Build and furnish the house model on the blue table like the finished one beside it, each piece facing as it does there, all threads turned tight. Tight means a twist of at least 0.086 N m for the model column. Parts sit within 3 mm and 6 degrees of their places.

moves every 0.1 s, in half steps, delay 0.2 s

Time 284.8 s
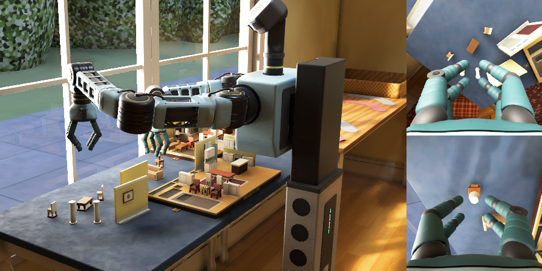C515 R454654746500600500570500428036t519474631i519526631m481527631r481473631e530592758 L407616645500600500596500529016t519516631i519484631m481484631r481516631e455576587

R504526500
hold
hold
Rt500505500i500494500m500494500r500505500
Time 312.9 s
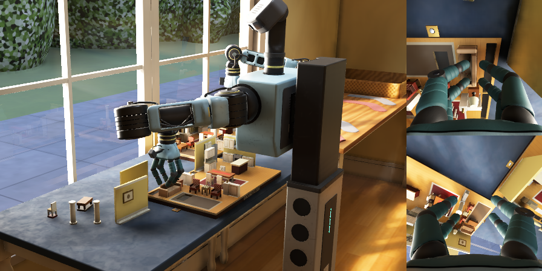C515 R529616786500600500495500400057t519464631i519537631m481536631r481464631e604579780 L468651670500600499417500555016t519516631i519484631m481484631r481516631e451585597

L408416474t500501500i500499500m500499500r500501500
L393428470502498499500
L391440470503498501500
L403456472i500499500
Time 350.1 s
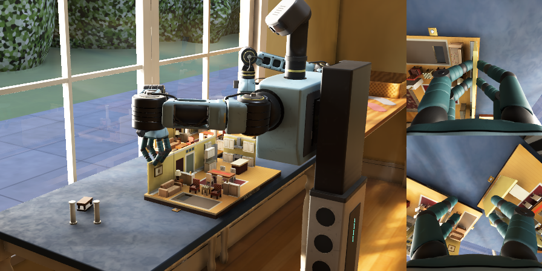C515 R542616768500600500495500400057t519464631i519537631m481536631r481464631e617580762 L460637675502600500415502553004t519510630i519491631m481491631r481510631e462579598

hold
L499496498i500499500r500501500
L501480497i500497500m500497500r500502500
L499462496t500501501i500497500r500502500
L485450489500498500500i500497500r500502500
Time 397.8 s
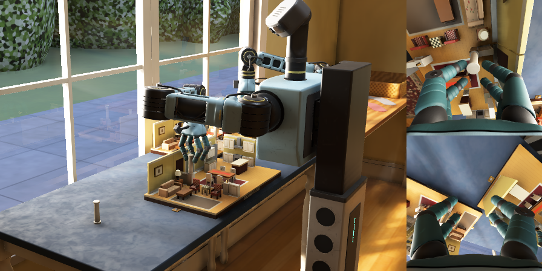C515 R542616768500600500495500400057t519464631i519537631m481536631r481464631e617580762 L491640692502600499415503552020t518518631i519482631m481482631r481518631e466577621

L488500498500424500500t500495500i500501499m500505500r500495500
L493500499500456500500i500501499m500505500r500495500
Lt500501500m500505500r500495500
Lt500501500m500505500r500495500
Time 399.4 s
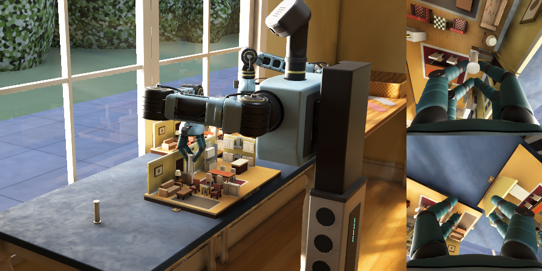C515 R543616768500600500495500400057t519464631i519537631m481536631r481464631e617580762 L491640693502600499412502548008t518510630i519486631m481495630r481505630e466578621

L514498475498650501500
L509498473498650501500
L503498471500650500500
L497498471500650500500
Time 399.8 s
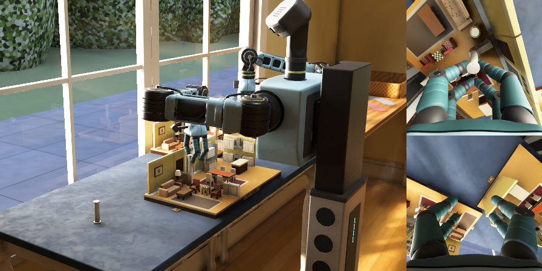C515 R543616768500600500495500400057t519464631i519537631m481536631r481464631e617580762 L493640690500600497477503597008t518510630i519487631m481495630r481505630e465578620

L491498471500650500500
L486498475500652500500
L480498478500652500500
L478498483500650500500
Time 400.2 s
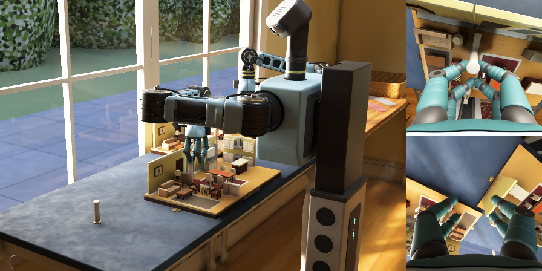C515 R543616768500600500495500400057t519464631i519537631m481536631r481464631e617580762 L493640685498600498559502581008t518511630i519487630m481495630r481505630e464579616

L475498486501650502500
L474498493501650502500e496492480
Re498500501 L473498498500646500500
L475498503500636500500
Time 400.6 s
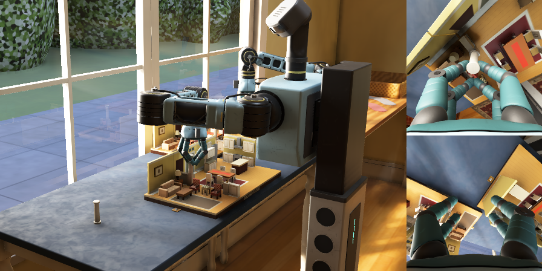C515 R542616768500600500495500400057t519464631i519537631m481536631r481464631e616580762 L489640683497600500600503509008t518511630i519487630m481495630r481505630e463579612

L481498506500616500500
L485498506500590500500
L491498506500560500500
L495498504500534500500
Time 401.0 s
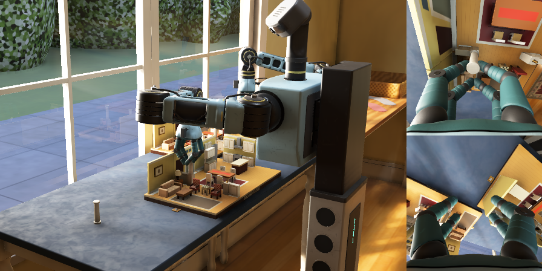C515 R542616768500600500495500400057t519464631i519537631m481536631r481464631e617580762 L486640684498600501582503443008t519511630i519487630m481495630r481505630e463578611

hold
hold
hold
hold
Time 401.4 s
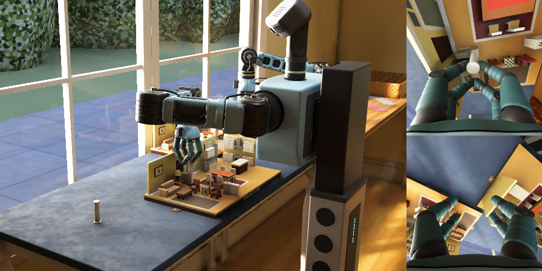C515 R542616768500600500495500400057t519464631i519537631m481536631r481464631e617580762 L485640684498600502573502432008t519511630i519487630m481495630r481505630e463578611

L502500499
hold
Lt500475485
hold
Lt500484492i500527485m500524484r500476484
Lt500497499i500505498m500504498r500496498
Lt499502500i500498500m500498500r500502500
Lt499503500i500496500m500495500r500505500
Lt499506500i500494500m500489500r500511500
Lt500507501i500494500m500489501r500511501
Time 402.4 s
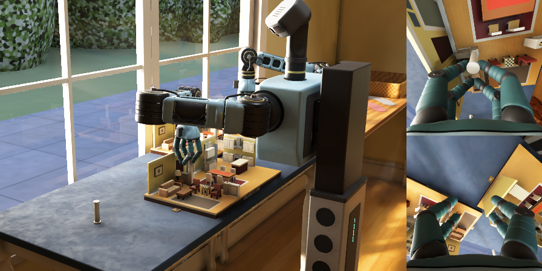C515 R542616768500600500495500400057t519464631i519537631m481536631r481464631e617580762 L485640684498600502573503432012t519513630i519485631m481493630r481507630e463578611

L499498496t500506501i500496500
Lt500502501i500500501m500495501r500505501
L500486496i500502500m500497500r500503500
L501460497t500499500m500499500r500501500
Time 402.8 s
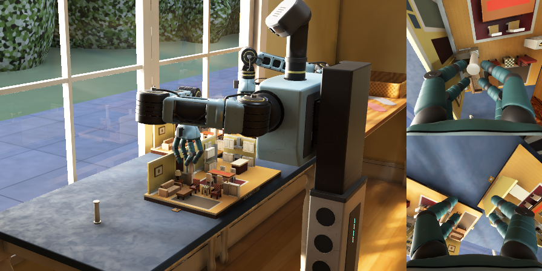C515 R543616768500600500495500400057t519464631i519537631m481536631r481464631e617580762 L485640684498600502573502431025t519520631i519479631m481483631r481517631e463578611

L499434496502492499500
L488424487502476499500
L475432475502452499500
L459454462502422499500
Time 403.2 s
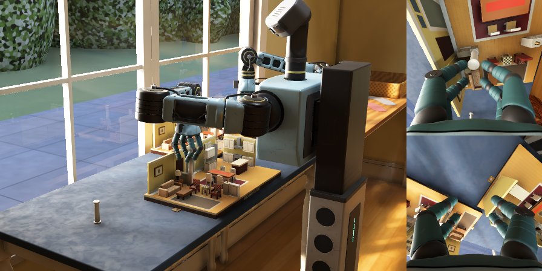C515 R543616768500600500495500400057t519464631i519537631m481536631r481464631e617580762 L485633684498600502574503433022t519519631i519481631m481481631r481519631e463575609

L447474452501398497500t500504500i500496500m500495500r500505500
L439492445501382497500
L438502441501376497500t500504500r500504500e498498436
L437508439501374497500e501496439
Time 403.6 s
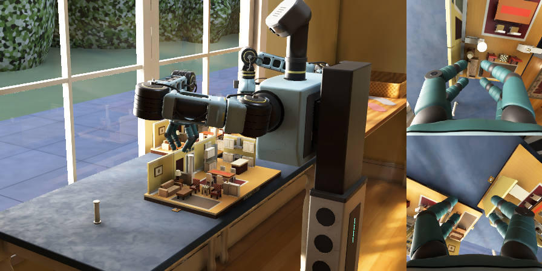C515 R543616768500600500495500400057t519464631i519537631m481536631r481464631e617580762 L478626678498600502596502472025t519521631i519480631m481480631r481520631e462573601

L438510441501372497500
L436512442501372497500
L436512442499372498500
L436512442499374498500
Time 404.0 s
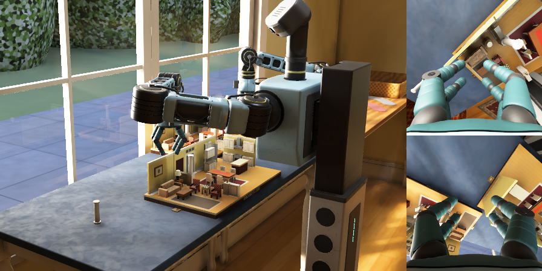C515 R543616768500600500495500400057t519464631i519537631m481536631r481464631e617580762 L468627669499600502591500543030t519523631i519477631m481477631r481523631e463573590

L436512442499374498500
L438512441500374500500
L438512441500374500500
L438512441500374500500e512502459
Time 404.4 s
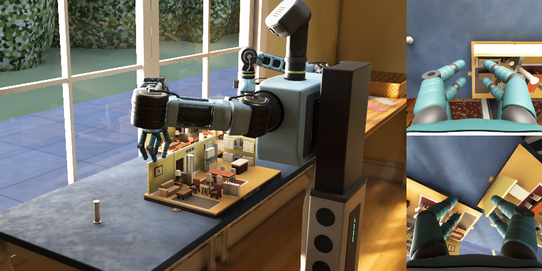C515 R542616768500600500495500400057t519464631i519537631m481536631r481464631e617580762 L457629660499600501539499592031t519523631i519477631m481477631r481523631e464575581

L436512442500372500500
L436512442500372500500
L436512442499372498500
L438512441499374498500
